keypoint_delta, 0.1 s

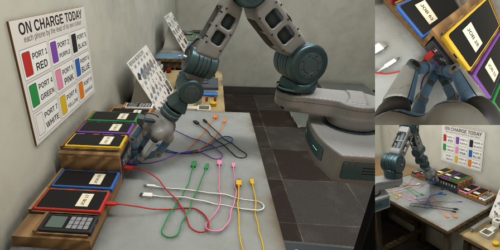R -147 479 807, -58 81 -2, -4 0 100, 12, tips 0 -20 158, 8 0 157, 0 11 158, -8 0 157. Base. Camera 530, 0 42 91, 100 0 0

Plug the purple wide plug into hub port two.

R496499500497500512498500488t500521488i475500482m500472481r525500482 B500500500
